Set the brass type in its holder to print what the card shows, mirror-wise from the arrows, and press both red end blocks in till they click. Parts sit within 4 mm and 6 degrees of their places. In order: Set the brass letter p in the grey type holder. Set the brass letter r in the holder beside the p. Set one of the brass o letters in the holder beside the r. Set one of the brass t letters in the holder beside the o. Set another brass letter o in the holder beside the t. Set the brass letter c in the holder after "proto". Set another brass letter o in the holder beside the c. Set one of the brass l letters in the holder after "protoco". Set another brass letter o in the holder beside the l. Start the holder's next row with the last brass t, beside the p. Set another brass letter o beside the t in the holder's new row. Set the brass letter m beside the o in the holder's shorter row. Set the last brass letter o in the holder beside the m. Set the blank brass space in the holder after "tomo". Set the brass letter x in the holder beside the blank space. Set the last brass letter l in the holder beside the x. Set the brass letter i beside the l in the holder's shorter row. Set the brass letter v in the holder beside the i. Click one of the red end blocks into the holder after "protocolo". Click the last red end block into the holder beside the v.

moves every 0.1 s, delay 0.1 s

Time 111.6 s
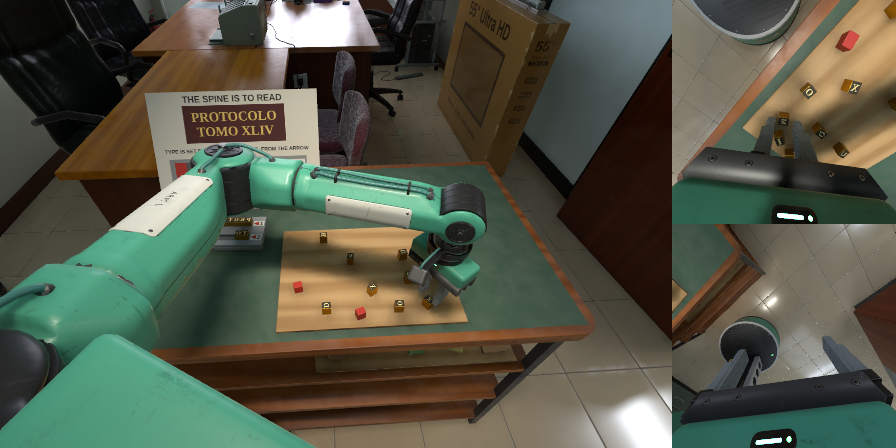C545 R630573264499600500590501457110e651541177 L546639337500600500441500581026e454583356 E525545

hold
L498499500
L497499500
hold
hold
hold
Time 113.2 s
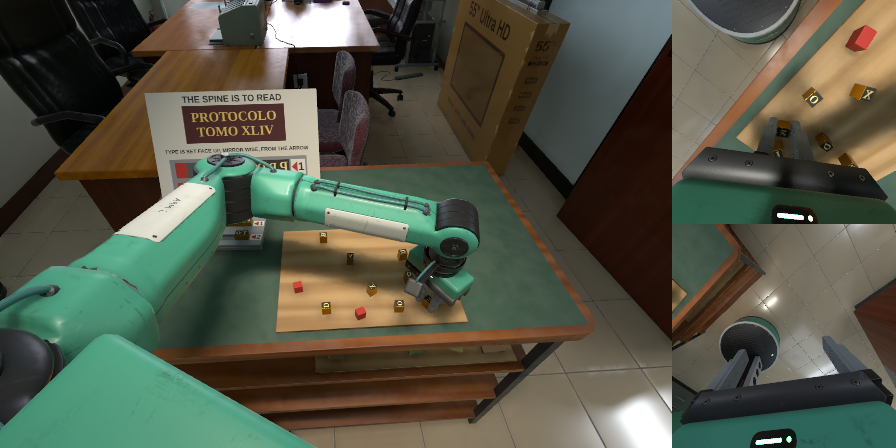C545 R630573264499600500590501457110e651541177 L545646337500600500440500580018e454586355 E525545

hold
hold
L499499499500500500493
hold
L499499500500500500504
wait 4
L499490499
L498481500
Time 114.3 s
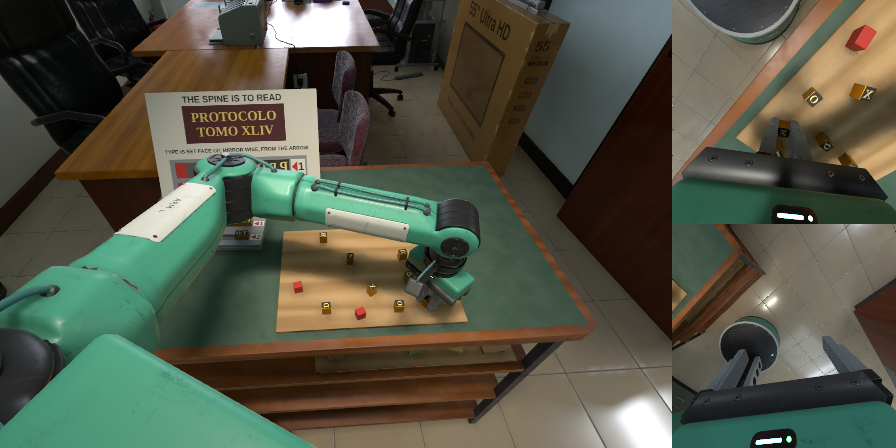C545 R630573264499600500590501457110e651541177 L545646337499600500440499580017e454586355 E525545

L493479502500501499500
L484481505500502500500
L467486512500505500500
L451493519499508500500e451491502
L440498523499509500500e439489499
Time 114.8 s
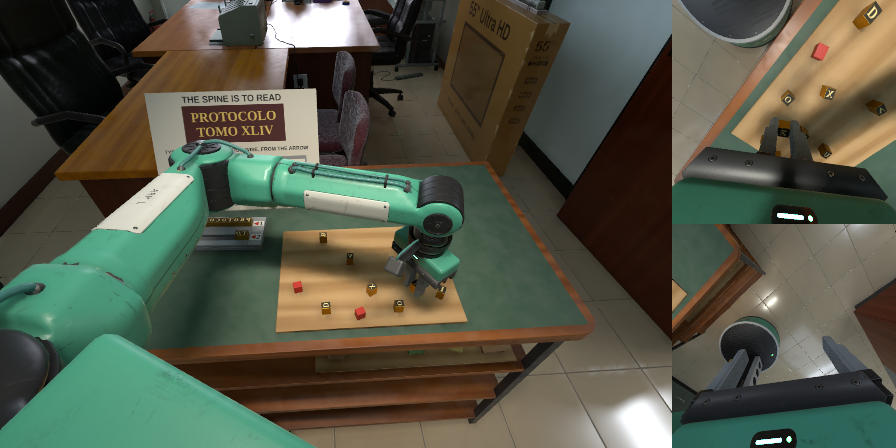C545 R630573264499600500590501457110e651541177 L535637341500600500445500584017e446582357 E525545

L438500524500509500500
L437500525500510501500
L437500525500510501500
L436500525500510500500
L437500524500510500500e445488477
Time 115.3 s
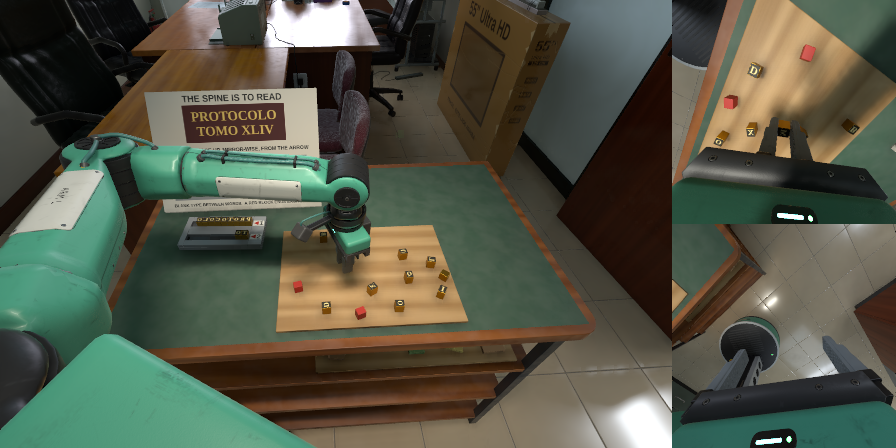C545 R630572264499600500590501457110e652541176 L497636357500600500464500593017e404576349 E525545

L437500524500509501500e449486475
L437500525500509501500
L437500525500510500500
L437500524500510500500
L437500524500510500500
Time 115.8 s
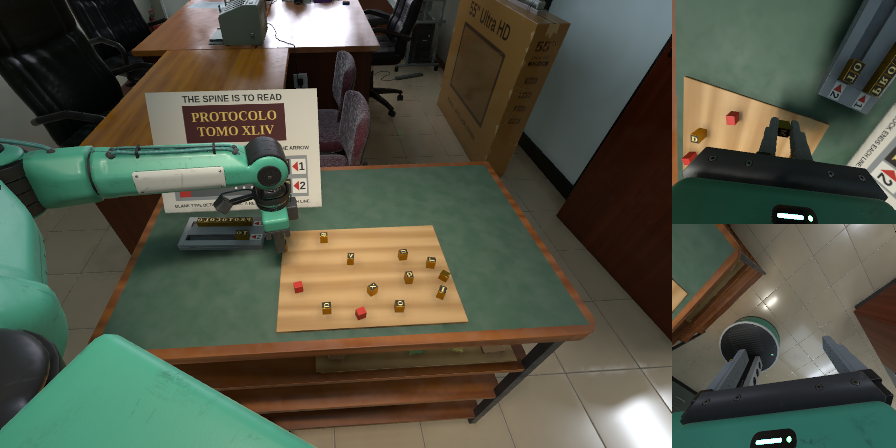C545 R630573264499600500590501457110e652541177 L463637371500600500482500598017e378570333 E525545

L438500525500510500500
L441500523500509501500
L446500521501508501500
L463500514501506500500
L480499507500503500500
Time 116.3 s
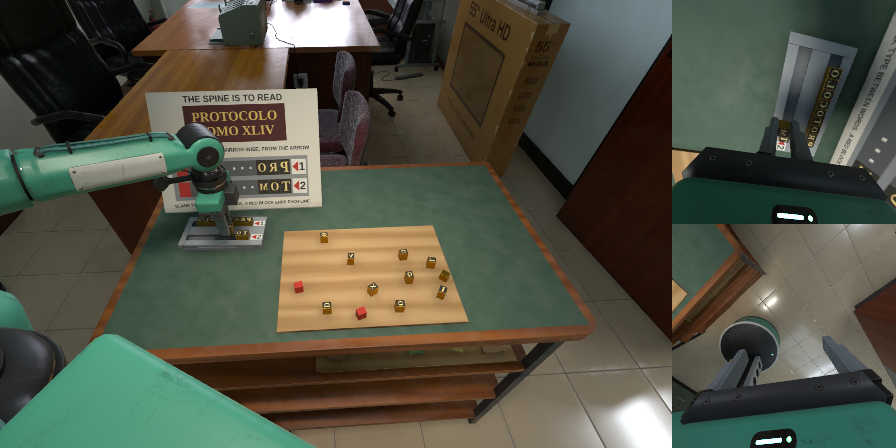C545 R630572264499600500590501457110e652541177 L433638383500600500498500600017e366566320 E525545

L493499502
hold
L500499499
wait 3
L501499499
hold
